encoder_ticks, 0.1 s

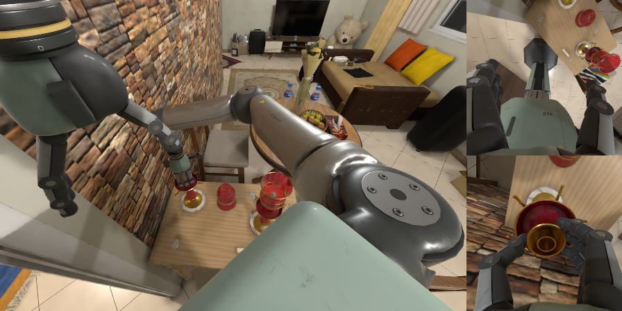R joints 85 23 -103 71 -75 0 -25, 601 -164 222, -1 -1 -100, -96 28 1, 49, tips 0 -31 144, 23 26 146, 0 36 146, -23 28 146. L joints 152 10 -97 106 -73 60 -78, 335 -28 671, 0 0 -100, 0 -100 0, 126, tips 0 76 145, 23 -74 147, 0 -74 147, -23 -74 147. Torso joints 856. Base. Camera 116 -51 861, 52 -42 -74, -63 -78 0
3011,2308,873,2858,1199,2051,1765,49,0,-31,144,23,26,146,0,36,146,-23,28,146,3782,2164,947,3255,1214,2731,1155,126,0,76,145,23,-74,147,0,-74,147,-23,-74,147,856,0,0,2048

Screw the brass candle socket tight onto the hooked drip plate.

2988,2315,909,2856,1182,2021,1947,34,0,2,131,23,12,142,0,9,140,-23,12,142,3783,2164,946,3254,1214,2732,1154,126,0,76,145,23,-74,147,0,-74,147,-23,-74,147,856,0,0,2048
